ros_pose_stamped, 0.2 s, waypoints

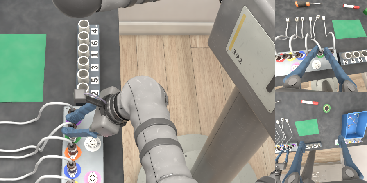R 461 -525 321, 0 0 -100, -38 -93 0, 124. L 472 -130 102, 52 -37 -77, -62 -78 -4, 19. Camera 591 301 1097, -27 -39 -88, -89 46 6
right_pose: {position: {x: 0.4614, y: -0.5248, z: 0.3213}, orientation: {x: 0.981, y: -0.192, z: 0.000, w: 0.000}}
right_gripper: {position: 0.1240}
left_pose: {position: {x: 0.4720, y: -0.1295, z: 0.1024}, orientation: {x: 0.886, y: -0.317, z: 0.327, w: 0.093}}
left_gripper: {position: 0.0189}

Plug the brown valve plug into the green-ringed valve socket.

right_pose: {position: {x: 0.4615, y: -0.5249, z: 0.3213}, orientation: {x: 0.981, y: -0.192, z: 0.000, w: 0.000}}
left_pose: {position: {x: 0.4719, y: -0.1295, z: 0.0963}, orientation: {x: 0.884, y: -0.318, z: 0.330, w: 0.090}}
left_gripper: {position: 0.0000}
